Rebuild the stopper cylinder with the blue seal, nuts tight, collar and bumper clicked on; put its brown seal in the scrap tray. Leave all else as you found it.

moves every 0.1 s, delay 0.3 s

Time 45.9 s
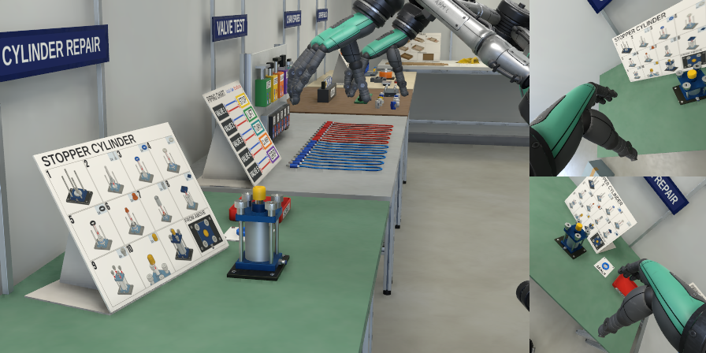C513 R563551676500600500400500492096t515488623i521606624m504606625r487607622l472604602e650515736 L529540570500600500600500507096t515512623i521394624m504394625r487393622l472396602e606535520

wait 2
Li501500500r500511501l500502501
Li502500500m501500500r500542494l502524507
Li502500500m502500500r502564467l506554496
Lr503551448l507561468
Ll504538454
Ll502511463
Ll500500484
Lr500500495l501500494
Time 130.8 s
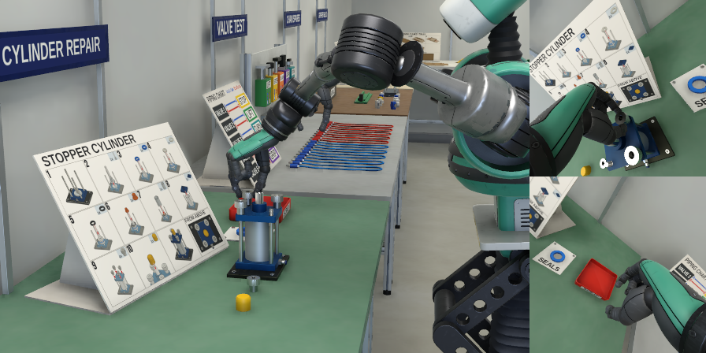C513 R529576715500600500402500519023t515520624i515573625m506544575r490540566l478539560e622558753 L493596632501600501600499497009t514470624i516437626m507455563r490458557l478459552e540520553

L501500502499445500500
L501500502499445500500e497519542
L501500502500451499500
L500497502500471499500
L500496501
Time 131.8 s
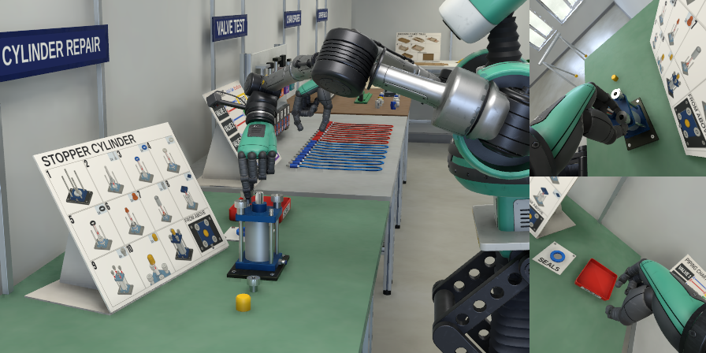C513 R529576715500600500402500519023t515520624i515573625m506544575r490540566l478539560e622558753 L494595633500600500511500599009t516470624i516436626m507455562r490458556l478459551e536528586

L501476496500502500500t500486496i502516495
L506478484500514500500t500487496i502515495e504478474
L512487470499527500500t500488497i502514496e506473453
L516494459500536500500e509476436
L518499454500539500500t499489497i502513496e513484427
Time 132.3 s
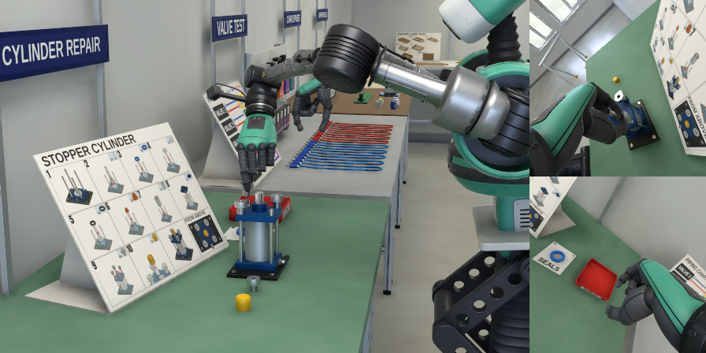C513 R529576716500600500402500519023t515520624i515573625m506544575r490540566l478539560e622558753 L494591633500600500512500599009t517469624i515436626m507455562r490457556l478459551e537525585

L518507454499541500500e517494426
L518514457499541500500e522504427
L517523460499539499500i502512496
L517528462499538499500e528537425
L516530464500539499500e536559424
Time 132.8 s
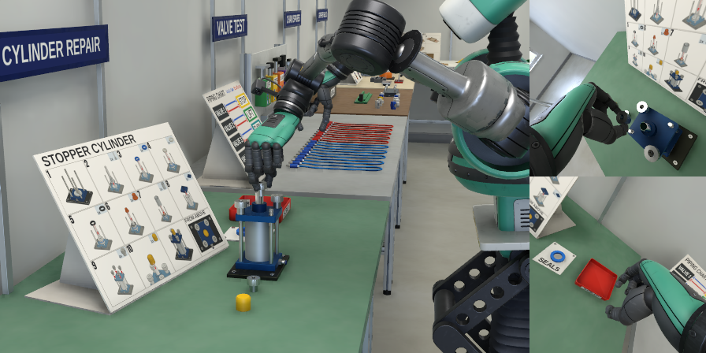C513 R529575715500600500402500519023t515520624i515573625m506544575r490540566l478539560e622558753 L502588612499600500569500572009t516470625i515437626m507455562r490457556l478459551e543515552

L514531465500538499500e548564430
Re500501500 L510536474500532500500e545554453
L506540485500525501500
L502539494500516501500
L500534498500508500500
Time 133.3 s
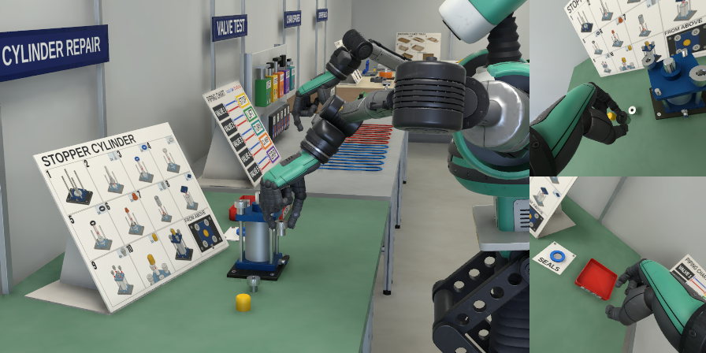C513 R529576716500600500402500519023t515520624i515573625m506544575r490540566l478539560e622558753 L511602592501600500600499507009t516470625i515437625m507455562r490457556l478459551e561537514

L499529500
L499524500500501500500
L500515500
hold
hold
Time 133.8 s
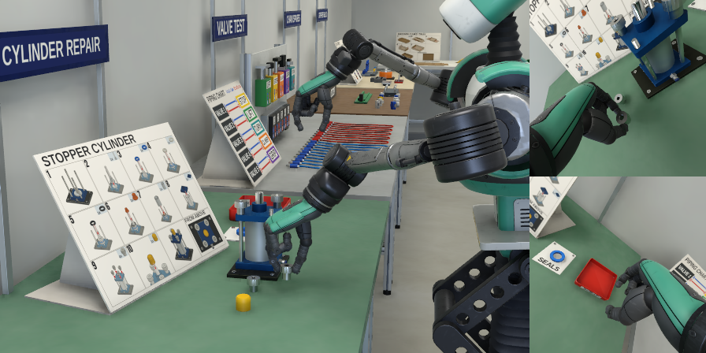C513 R529576716500600500402500519023t515520624i515573625m506544575r490540566l478539560e622558753 L512621589500600500598500480009t516470625i515437625m507455562r490457556l478459551e568548508

hold
L500500500e502503498
L500502499t499489497e502506499
L500504499e501505499
L500505500e500503499
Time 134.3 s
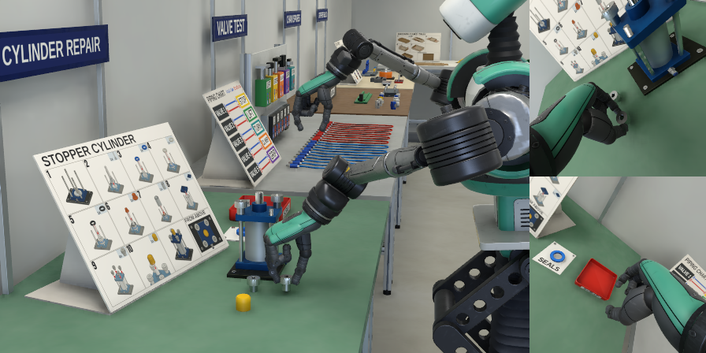C513 R529576716500600500402500519023t515520624i515573625m506544575r490540566l478539560e622558753 L512625589500600500598500480009t516470625i515437625m507455562r490457556l478459551e567549508

L500505500e499504501
L500505500e499501500
L501499500
hold
L500499500
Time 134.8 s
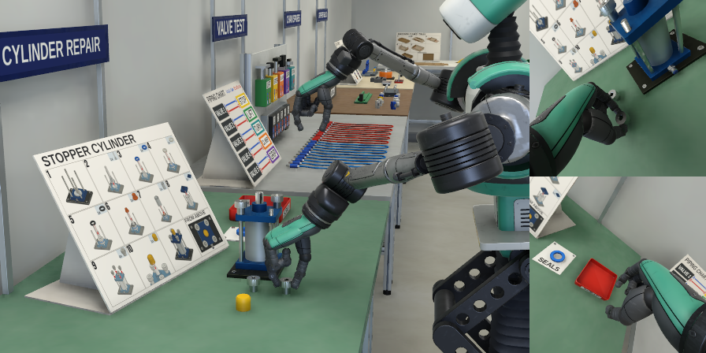C513 R529576716500600500402500519023t515520624i515573625m506544575r490540566l478539560e622558753 L512627588499600500598500480009t514470624i515437625m507455562r490457556l478459551e567551508

hold
hold
hold
Lt501494499i501506499
Lt500500499i500501500
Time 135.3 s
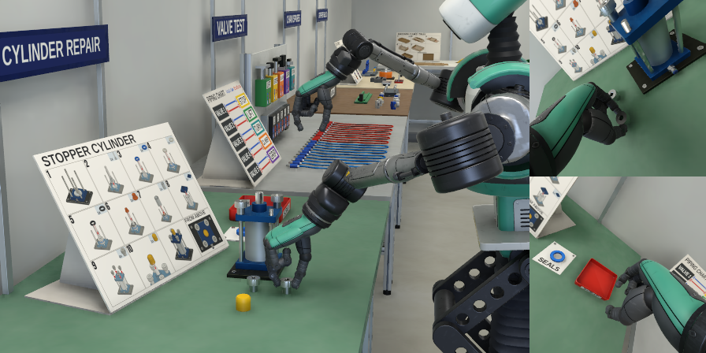C513 R529576716500600500402500519023t515520624i515573625m506544575r490540566l478539560e622558753 L512627588500600500598500480009t514470624i515437625m507455562r490457556l478459551e567551508

Lt500501500i500499500
Lt500501500i500499500
Lt500502500i500498500
Lt500502500i500497500
Lt501505500i500495500m500501504r500501504l500501502
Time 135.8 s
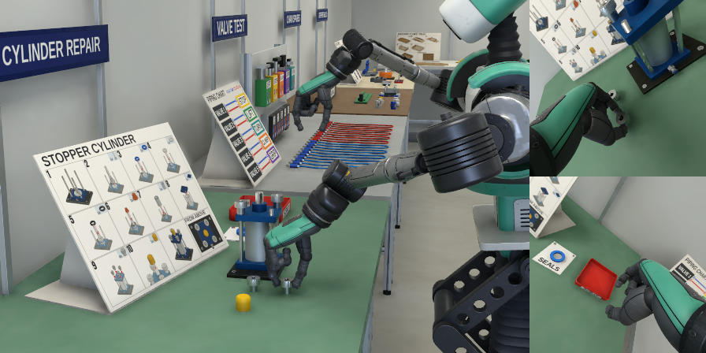C513 R529576716500600500402500519023t515520624i515573625m506544575r490540566l478539560e622558753 L512627588500600500598500480012t514472624i515436625m507455562r490457556l478459551e567551508

Lt501503500m500502507r500501503l501502505
Lt501502500m500501508r500502507l500501504
Lm500501507r500501504
Lm500500505l500500502
Lm500500502r500500502
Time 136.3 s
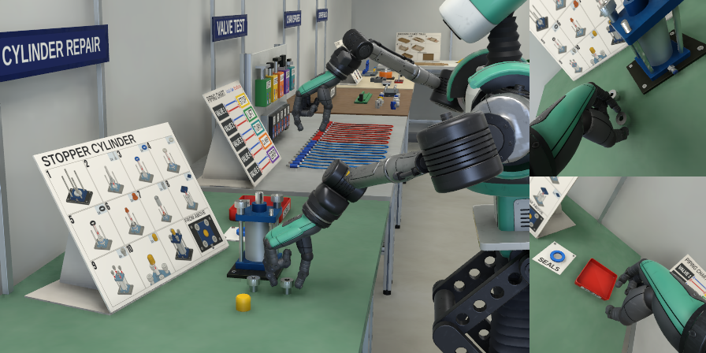C513 R529576716500600500402500519023t515520624i515573625m506544575r490540566l478539560e622558753 L512627588500600500598500480018t514477625i515430625m507456567r490458559l479460554e567551508

L500490500m500499502r500500502
L500474500r500500502l500500502
L500459500500507500500r500500502
L501450501500519500500
L500452507500532499500l501500501
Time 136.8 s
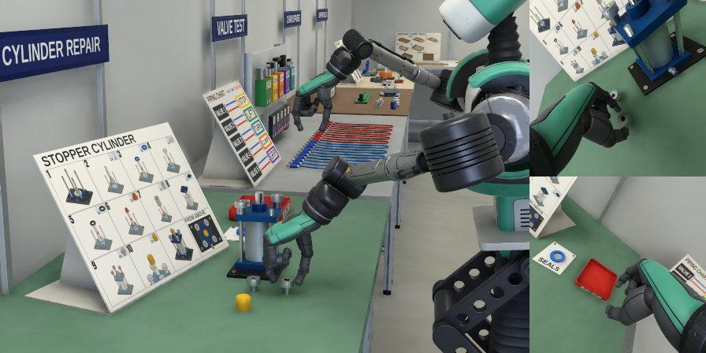C513 R529576716500600500402500519023t515520624i515573625m506544575r490540566l478539560e622558753 L512624588500600500598500480019t514477624i515430626m507456574r490459564l478460557e568551508

L499461515500542499500
L497469522500549500500l501501501
L497473527500552500500e476486513
L497474529501553499500e466483520
L497475531501554499500e458483528
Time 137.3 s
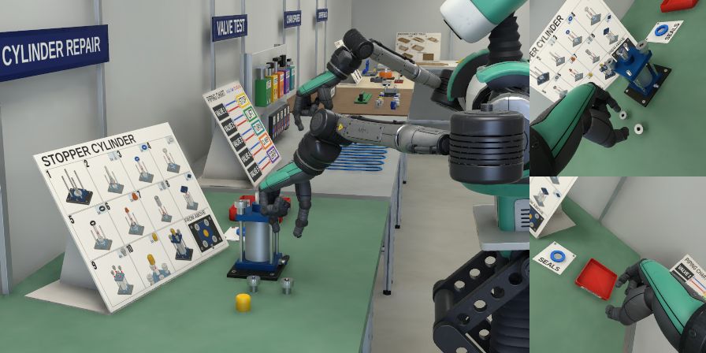C513 R530575715500600500402500519023t515520624i515573625m506544575r490540566l478539560e622558753 L512601592500600499575499434019t514477624i515430626m507456574r490459565l479460559e575549504

L497479532501555500500e452486538
L497484534501556500500e451489547
L497490535500556499500e453493555
L497495535500555499500e455496565
L497498535500555500500e462501570
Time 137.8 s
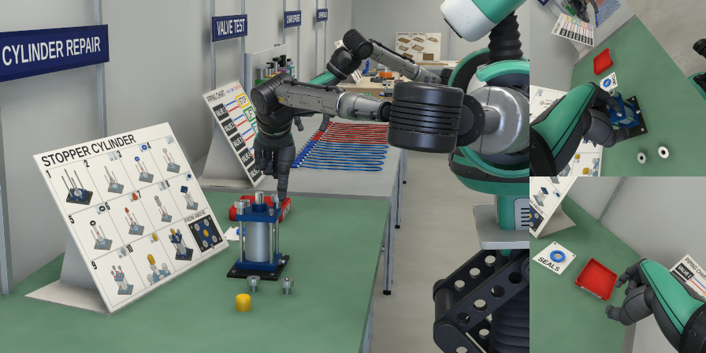C513 R530576716500600500402500519023t515520624i515573625m506544575r490540566l478539560e622558753 L510588608499600500486499401019t514477624i515430626m507456574r490459566l479461560e557541517

L498501534500555500500e470502575
L499506530500552500500e479503573
L499516519500545501500e488507557
L499523509499533501500e495509537
L499524502499517501500
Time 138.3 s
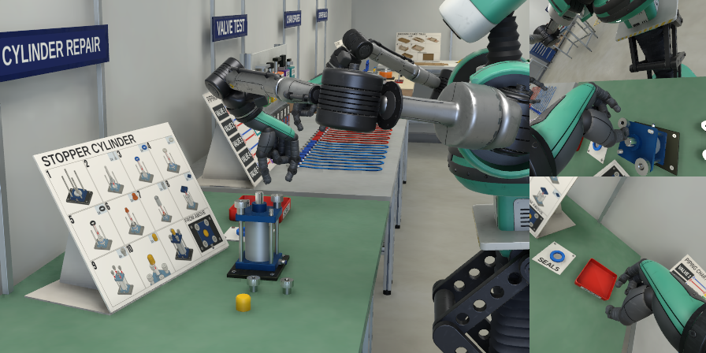C513 R529576716500600500402500519023t515520624i515573625m506544575r490540566l478539560e622558753 L508586625500600500412500452019t514477624i515430626m507456574r490459566l479461560e535539551

L500518499
L500509499
hold
L500500500
hold
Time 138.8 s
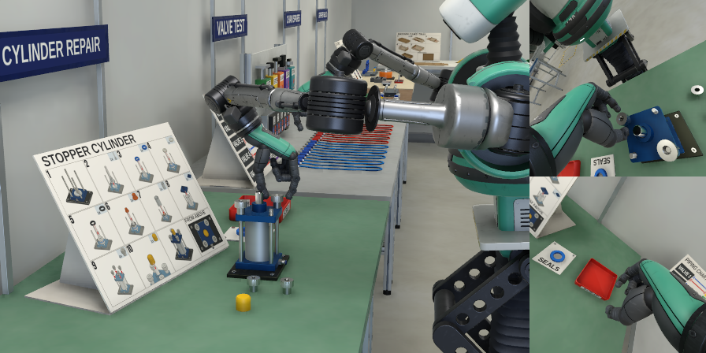C513 R529576716500600500402500519023t515520624i515573625m506544575r490540566l478539560e622558753 L508597630500600500400500500019t514477624i515430626m507456574r490459566l479461560e531543568

Lt501495500i500505500
hold
L500499500500499500500t501495500i500505500
L500499500500498500500t500495500i500506500
L500500500500496500500t500500499i500504500
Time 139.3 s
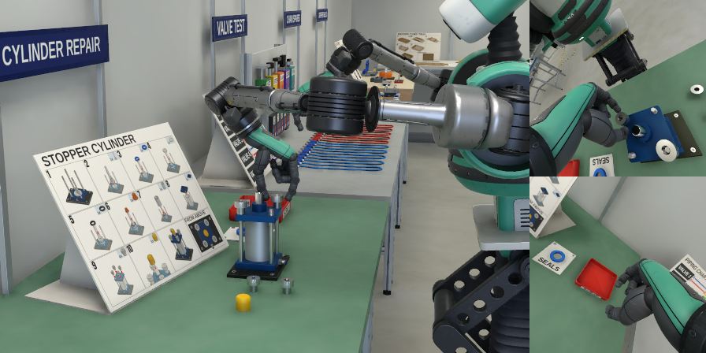C513 R529576716500600500402500519023t515520624i515573625m506544575r490540566l478539560e622558753 L508597630500600500400500500017t515476624i515431626m507456574r490459566l479461560e531544568

L500500500500492500500t500494498i501507498m500500499l500500499
L500500499500481500500t501488497i502512496m500500497r500500497l500500498
L500500499500461500500t502482495i503516494l501500497e505497464
L499500499501446500500m500500497r500500497
L499499498501440500500t503482495i502516495m500500497r500500497l501499497
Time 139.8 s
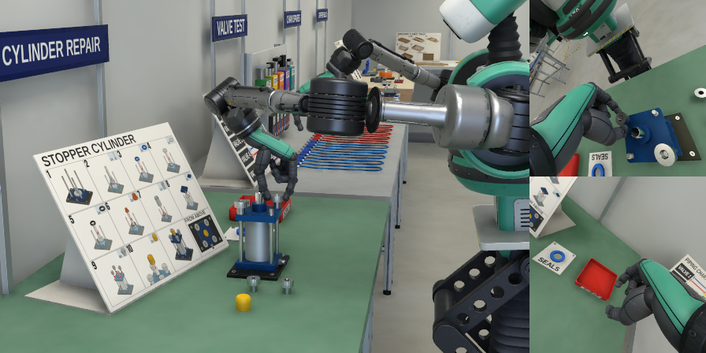C513 R529576716500600500402500519023t515520624i515573625m506544575r490540566l478539560e622558753 L508597630500600500400500493011t515472624i515436626m507456574r490459566l479461560e531544567

L500500498501439500500t503483495m500500497e519492446
L500500498501439500500m500500497r500500497l500500498
L501500498501442500500i502517494m500500497r500500497l500500498
L501500499501450500500e520478474
L500500499501457501500t504484495m500500497r500499497l500499498e516470487
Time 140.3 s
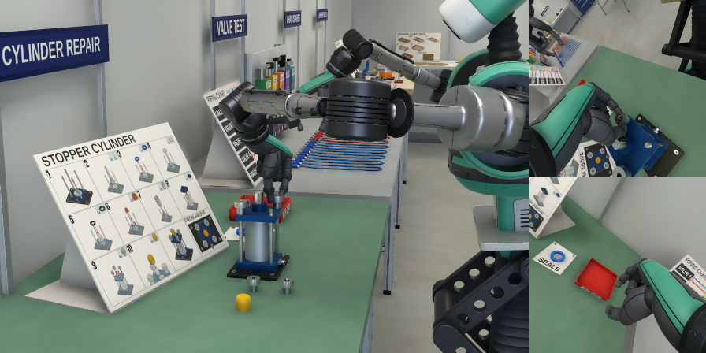C513 R529576716500600500402500519023t515520624i515573625m506544575r490540566l478539560e622558753 L508597630500600499455499411009t514470624i516436626m507456569r490459561l479460555e537542543

L500500499501460501500
L501500499501462500500m500500497r499499498l500499498
L501500499500463500500e504484504
L501501499499462500500e497500504
L501500499499457501500m500499499r500498499l500499499e489514509
